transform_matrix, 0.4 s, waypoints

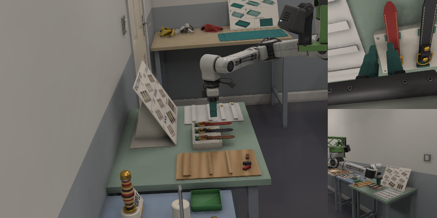R 809 -16 68, 0 0 -100, -22 98 0, 20. Base. Camera 489 1775 805, 27 -89 -36, -96 -26 -9
matrix: -0.976 -0.219 -0.002 0.809 -0.219 0.976 0.000 -0.016 0.002 0.001 -1.000 0.068; gripper: 0.020
base: 0.000 0.000 0.000

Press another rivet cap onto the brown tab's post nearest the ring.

matrix: -0.976 -0.219 -0.001 0.814 -0.219 0.976 -0.003 -0.180 0.002 -0.003 -1.000 0.066
